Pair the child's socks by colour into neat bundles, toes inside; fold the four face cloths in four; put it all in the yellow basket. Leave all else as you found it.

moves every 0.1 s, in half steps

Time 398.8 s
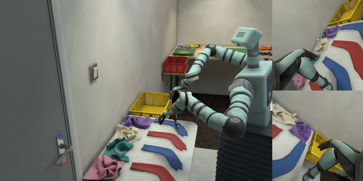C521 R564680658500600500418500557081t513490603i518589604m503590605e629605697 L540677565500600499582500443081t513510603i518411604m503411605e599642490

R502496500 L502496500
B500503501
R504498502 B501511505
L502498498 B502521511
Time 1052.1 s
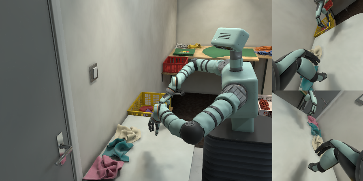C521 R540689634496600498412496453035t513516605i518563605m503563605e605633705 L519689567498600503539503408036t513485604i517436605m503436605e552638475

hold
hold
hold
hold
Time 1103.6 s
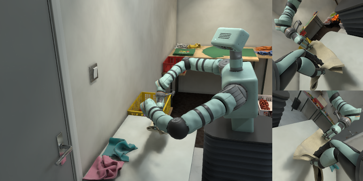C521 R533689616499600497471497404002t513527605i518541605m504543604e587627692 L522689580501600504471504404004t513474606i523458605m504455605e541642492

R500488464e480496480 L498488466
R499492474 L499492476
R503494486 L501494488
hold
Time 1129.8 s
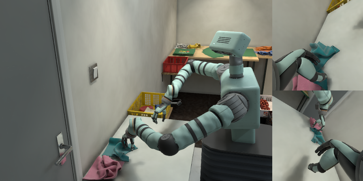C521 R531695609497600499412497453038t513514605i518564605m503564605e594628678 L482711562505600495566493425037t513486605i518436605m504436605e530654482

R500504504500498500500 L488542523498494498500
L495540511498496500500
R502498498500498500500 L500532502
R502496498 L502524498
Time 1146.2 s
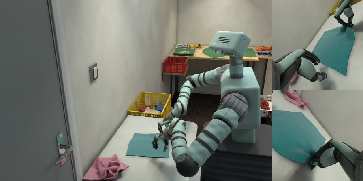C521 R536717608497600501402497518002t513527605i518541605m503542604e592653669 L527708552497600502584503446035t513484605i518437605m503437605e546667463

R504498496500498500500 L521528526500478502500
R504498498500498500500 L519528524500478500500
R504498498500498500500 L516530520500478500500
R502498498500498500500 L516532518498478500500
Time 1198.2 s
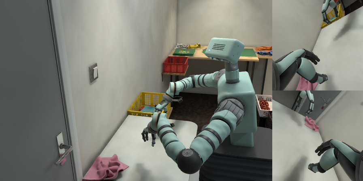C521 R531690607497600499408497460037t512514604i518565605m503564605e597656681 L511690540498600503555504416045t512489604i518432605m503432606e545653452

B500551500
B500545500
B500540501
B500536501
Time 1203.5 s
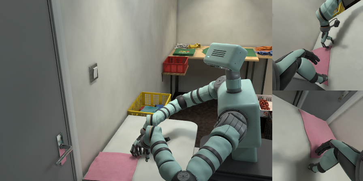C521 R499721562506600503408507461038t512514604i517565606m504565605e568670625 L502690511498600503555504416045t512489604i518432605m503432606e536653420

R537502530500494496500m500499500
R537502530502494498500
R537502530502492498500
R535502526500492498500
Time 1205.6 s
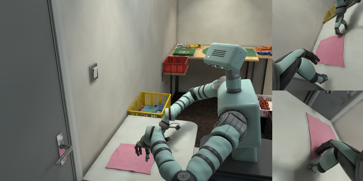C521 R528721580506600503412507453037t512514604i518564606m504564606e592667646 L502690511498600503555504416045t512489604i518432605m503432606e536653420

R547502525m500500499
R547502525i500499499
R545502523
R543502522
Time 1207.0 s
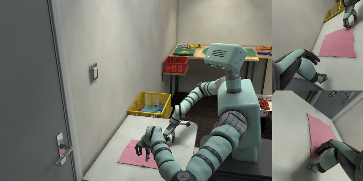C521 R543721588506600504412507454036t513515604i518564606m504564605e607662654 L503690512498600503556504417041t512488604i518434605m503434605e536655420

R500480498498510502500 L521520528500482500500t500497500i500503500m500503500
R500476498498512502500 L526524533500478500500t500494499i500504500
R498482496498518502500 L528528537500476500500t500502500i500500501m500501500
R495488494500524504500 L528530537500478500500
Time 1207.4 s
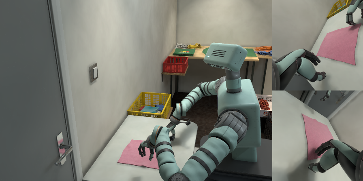C521 R543717588505600502407505463036t513515604i517563606m504563605e607662654 L508696519498600503569503428032t513482604i518438605m503437605e533663428

R493492493501528506500 L526530535500478500500i500499500m500500501
R493494493499528506500 L524530534500478500500
R491494493498528504500 L521530532500480500500
R491494493500530504500 L521528530500480500500
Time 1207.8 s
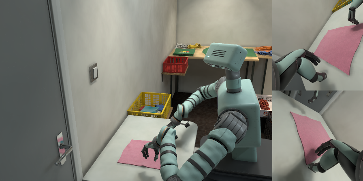C521 R540716586502600500401502484036t513515604i517563606m504563605e606669651 L513704527498600503580503440035t513485604i518437605m503437606e533674438

R491496493500530504500 L521526526500478502500
R491496493500530504500 L521526524500478502500
R491498493500530504500 L518528522498478500500
R491498493500528504500 L518528520498478500500
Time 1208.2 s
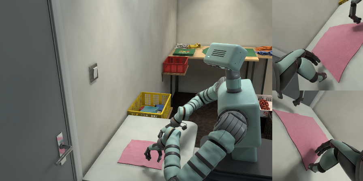C521 R538716585499600500400499508036t513515604i517563606m504563605e604676645 L517710532497600501589503455035t513485604i518437605m503437606e536683448

R491500493502526504500 L516526518500480500500
R493504493502524504500e487528471 L514522515500480500500
R495504494500520502500 L511518511500484500500
R496500496500514502500 L509512507500490502500
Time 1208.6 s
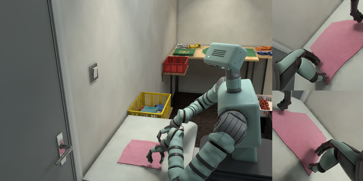C521 R536717584497600501403497526036t513515604i517563606m504563605e602683639 L519716536497600501595503468035t513485604i518437605m503437606e540690455

L504504502500494502500
R502498498500502500500
L502498500
hold
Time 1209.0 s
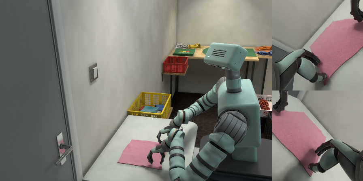C521 R536717584497600501404497529036t513515604i517563606m504563605e602684638 L520717536496600501596504471035t513485604i518437605m503437606e542691457

hold
hold
hold
R500498498 L502496498
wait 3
R502500500 L502502498
R502504500 L502506498
R502508500 L502508500
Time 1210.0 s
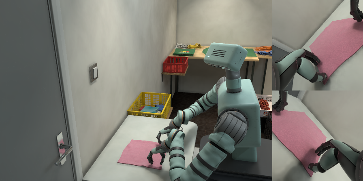C521 R536718583497600501404497529036t513515604i517563606m504563605e602684638 L520718536496600501596504471035t513485604i518437605m503437606e542691456

R502510500 L500510500
R504512498 L502512500
R504512498 L502512498
R502510500 L502510498
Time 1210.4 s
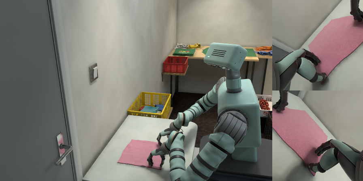C521 R536721583497600501404497529036t513515604i517563606m504563605e603685638 L520721536496600501596504471035t513485604i518437605m503437606e542691455

R502506500 L502506500
R502504500 Lt500500501
hold
hold
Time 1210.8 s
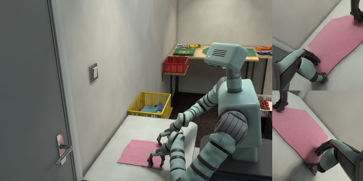C521 R536722583497600501404497529035t513515604i517563606m504563605e603685638 L520721536496600501596504471035t513484605i518437605m503437606e542691455

Rt500504500i500494500m500495500 Lm500500499
Lt500501500
Ri500494500m500495500
Rt500504500i500494500m500495500 L500504500500500500500
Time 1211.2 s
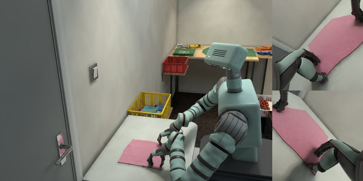C521 R536722583497600501404497529028t512517604i517558606m504558605e603685638 L520722536496600501596504471035t513484604i518437605m503437605e542691455

Rt500504500i500494500m500495500
Rt500504500i500493500m500495500 Lt500501500
Rt500505500i500493499m500495500 Li499500500m501500501
Ri500493499m500495500
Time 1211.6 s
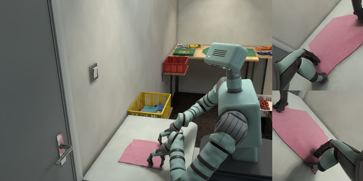C521 R536722583497600501404497529018t512520604i518550605m504551605e603685638 L520722536497600501596503471035t513484604i517437605m504437605e542691455

Rt501505500i500493500m500495500 Lt500501501
Rt501505500i500495500m500495500
Rt501506500i500494500m500495500
Rt500506500i500493499m500495500
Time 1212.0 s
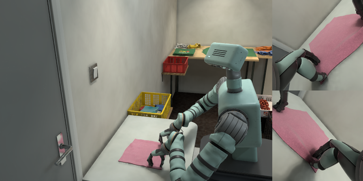C521 R536721583497600501404497529009t512524605i518545606m504546605e603685638 L520721536497600501596504471035t513484605i517437605m504437605e542691455

Rt500506500i500493498m500495500 Li501500500m499500500
Rt500502500m500495500 Lt500502500
Ri500497499m500495500
Rt501508498i499496498m500499499
Rt502517496i499491497m500497498
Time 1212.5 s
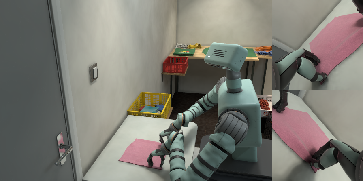C521 R536721583497600501404497529004t511524605i518541605m504541606e603685637 L520721536497600501596503471035t513485605i518437605m503437605e542691455

Rt503524492i498487494m500495497
Rt504524491i498486493m500494496
Rt504524491i497485493
Rm501493497
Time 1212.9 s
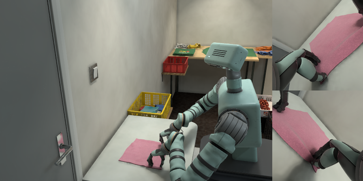C521 R536722583497600501404497529001t511528605i518541605m502541604e603685637 L520721536497600501596504471035t513485605i518437605m503437605e542691455

Lm500499500
hold
Li499500500
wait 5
Li501500500
Lt499501500
hold
Lm501500501
Li500499501
hold
hold
Lm500499500
Lt500496500i500508500m499506500
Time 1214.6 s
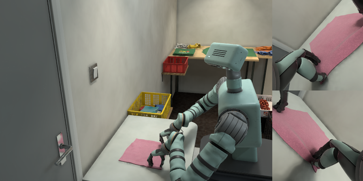C521 R536722583497600501404497529001t511527605i518540605m503540605e603685637 L520721536496600501596504471035t513484604i518437606m504437606e542691455

Lt500495500i500508499
Li500509499m500506499
L502504498t500495500i500508499m500506499
Lt500495500m500505500
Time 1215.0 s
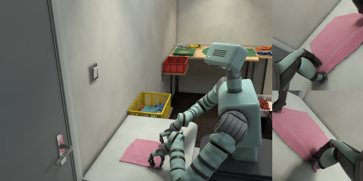C521 R536722583497600501404497529001t510527605i518540605m503540605e603685637 L520722536497600501596504471022t513481605i518448605m503445605e542691455

Li500505500m500504500
Lt500495500i500505500m500504500
Lt500494500i500505500m500505500
Lt500494500i500506500
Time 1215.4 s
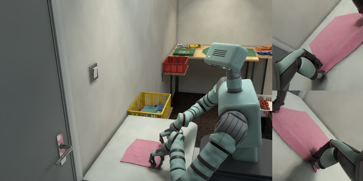C521 R536722583497600501404497529001t510527605i518540605m503540605e603685637 L520721536497600501596504471012t513477605i518453606m503451605e542691455

Lt500494500i500506500m500504500
Lt500494499i500506499m500505500
Lt500493499i500507498
Lt500498499m500505500
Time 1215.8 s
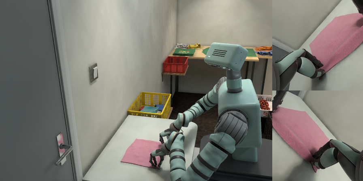C521 R536722583497600501404497529001t510527605i518540605m503540605e603685637 L520721536496600501596504471006t513474605i519458606m503454606e542691455

Lm500506500
hold
L502504500t500493499i499503499m500502499
Lt500484496i498508497m500503497
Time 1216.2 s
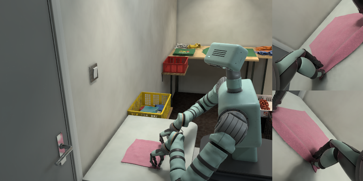C521 R536722583497600501404497529001t510527605i518540605m503540605e603685637 L520721536496600501596504471004t514474605i518459605m503457606e542691455

Lt501477492i498513494m501506496
Lt501477491i498514493m501507496
hold
Lt502479492
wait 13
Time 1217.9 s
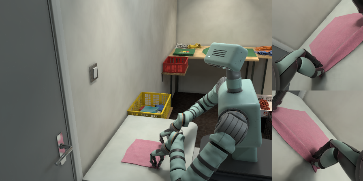C521 R536722583497600501404497529000t510527605i518540605m503540605e603685637 L520722536496600501596504471001t513471604i517458605m504457605e542691455

R500498500 L500498500
R498492500 L498492500
R496486502 L496484500
R496478500 L496478500
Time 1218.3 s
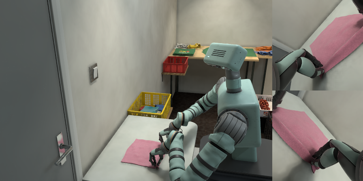C521 R535720584497600501404497529000t510527605i518540605m503540605e602685638 L519720536497600501596504471001t513471604i517458605m504457605e542691456

R498476500 L496476502e490492505
R498476500 L498478500e488492505
R496480500 L498482500
R496486500 L496486500
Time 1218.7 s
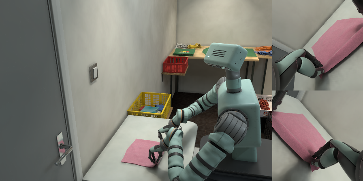C521 R534715584497600501404497529000t510527605i518540605m503540605e601684638 L518716537496600501596504471001t513471604i517458605m504457605e540690457

L498490500
R502496498
hold
hold
R496492502e490492503 L496492502
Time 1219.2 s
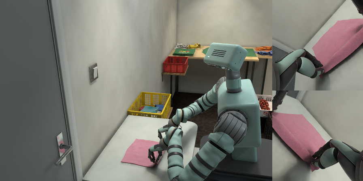C521 R534715584497600501404497529000t510527605i518540605m503540605e600684637 L518715537496600501596504471001t513471604i517458605m504457605e540690457

R491486507500502500500e486490503 L489486507500502500500
R485480510500504500500e486490501 L483482510500504500500
R479478510500504500500 L477478510500504500500
R475474511500504500500 L473474511500504500500
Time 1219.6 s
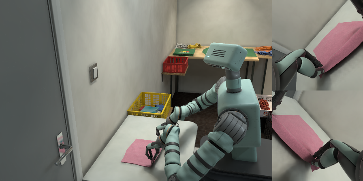C521 R530712586497600501405497531000t510527605i518540605m503540605e597682638 L514711539497600501595504469001t513471604i517458605m504457605e537688459

R473472513502506500500 L471472513500504500500
R471470511 L469470513502504500500
R469470511500502502500 L469470511
R469472511 L467472512
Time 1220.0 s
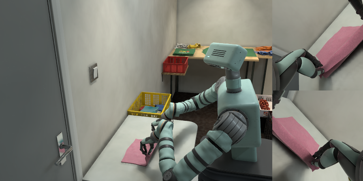C521 R523706589497600501406497534000t510527605i518540605m503540605e592679638 L507706542497600501594503466001t514471604i517458605m504457605e532684462

R467474512 L467476512500500502500
R465488512 L465490512
R465506512 L465504512
R465516512 L465514512
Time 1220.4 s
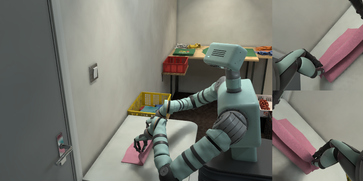C521 R515704592497600501406497534000t510527605i518540605m503540605e588677638 L498704545497600501594503466001t514471604i517458605m504457605e529681465

R467520512 L467520512
R469522511 L469524511
R471526509 L471526509e491490507
R473528509 L473528509
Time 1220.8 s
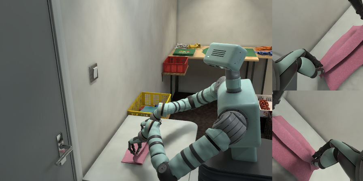C521 R508710595497600501406497534000t510527605i518540605m503540605e586677636 L491710548497600501594503466001t514471604i517458605m504457605e528679467

R475528509 L477530507
R481528506 L481528506
R486526505 L485526506
R490522503 L490522503
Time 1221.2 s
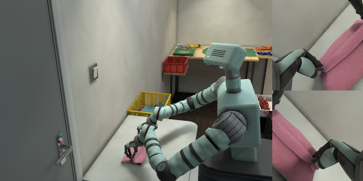C521 R502717596497600501406497534000t510527605i518540605m503540605e585678634 L486717550497600501594503466001t514471604i517458605m504457605e528679469

R494516503 L494516503
R498508500
hold
hold
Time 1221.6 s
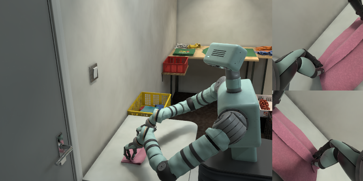C521 R501719597497600501406496534000t510527605i518540605m503540605e585679634 L485719550497600502594504466001t514471604i517458605m504457605e528680469

hold
R500496500t504520493i498488495m501497498 L500498498t501483494i499512495m500504498
Rt503506497i500504500m500509500 L498498498t500497498i500497500m499492500
R498496500t502490500i500521502m500519501 L498498500t499512500i501478501m499480500
Rt502483500i499525500m500520500 L500496500t500518500m500477500
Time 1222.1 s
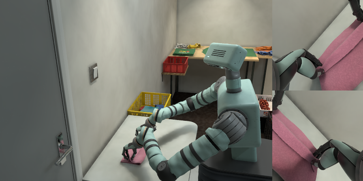C521 R501719597497600501406496534016t512524604i519552607m503553606e585679634 L484719550497600501594504466017t513475604i517446607m503444605e528680470

R500496500t502481500i498524498m500517500 L500496500t500520501i501479499
R500496500t501484499i499512498m500511499 L500496500t500516500i500490499
R500496500t500489499i500504500m500506500 L500496500t500511499
R500496500 L500496500
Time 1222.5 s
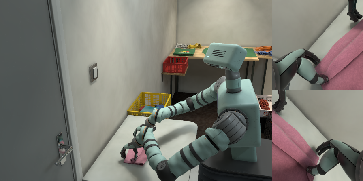C521 R501719597496600501406496534049t513506604i518569605m503567605e585679634 L484719550497600501594504466049t513494604i517432606m504432605e528679470

R498496500t500497500e492492501 L500496500
Rt500500501i500499500 L498496500t500501500
R500496500t500502501 Lt500499501
R500496500t500505501 L500496500t500497501
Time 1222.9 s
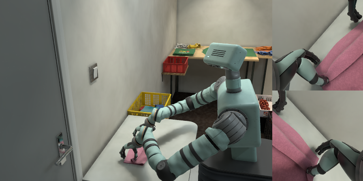C521 R500719597497600501406496534050t513505604i518568605m503568605e584677634 L483719551497600501594504466050t513495604i517432606m504432605e527679470

R498496498t500505500 L500496500t500496501
Rt500505500 L498496500t500495500
R500496500t500504500 Lt500495500
Rt500504500
